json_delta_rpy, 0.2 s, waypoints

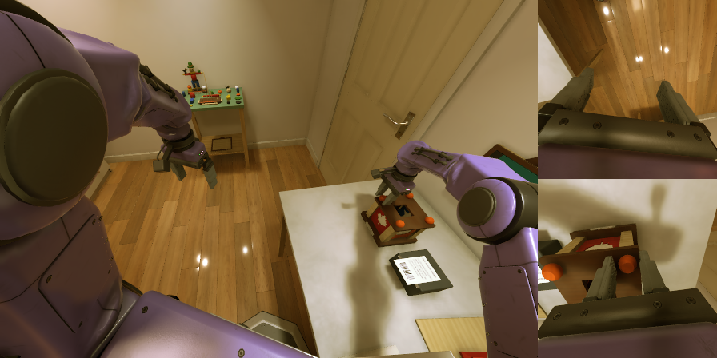R 654 -275 155, 0 0 -100, 89 46 0, 36. L 401 330 329, 0 0 -100, 0 100 0, 94. Base. Camera 126 24 713, 64 20 -74, 30 -95 0

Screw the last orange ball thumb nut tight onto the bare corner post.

{"right": {"position": {"x": -0.1, "y": 0.1, "z": 0.0}, "rotation": {"roll": 0.0, "pitch": 0.0, "yaw": 22.0}}, "left": {"position": {"x": 0.1, "y": -0.5, "z": 0.1}}, "base": {"forward": 0.2, "left": 0.0, "turn_left": 0.0}}
